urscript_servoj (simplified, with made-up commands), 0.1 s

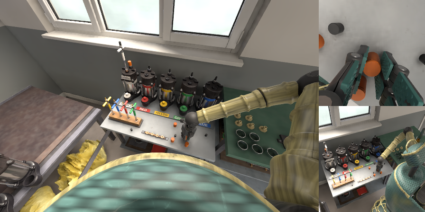R joints 98 44 44 128 -113 -55 74, 496 -179 33, -1 0 -100, 26 -97 0, 22. Torso joints 659. Base. Camera 127 2 823, 64 2 -77, 3 -100 0
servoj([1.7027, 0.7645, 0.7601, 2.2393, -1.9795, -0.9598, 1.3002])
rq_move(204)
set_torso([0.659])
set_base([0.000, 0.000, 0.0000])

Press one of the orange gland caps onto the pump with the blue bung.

servoj([1.7198, 0.7696, 0.7602, 2.2505, -1.9662, -0.9649, 1.2959])
rq_move(227)
set_base([0.000, 0.000, -0.0001])
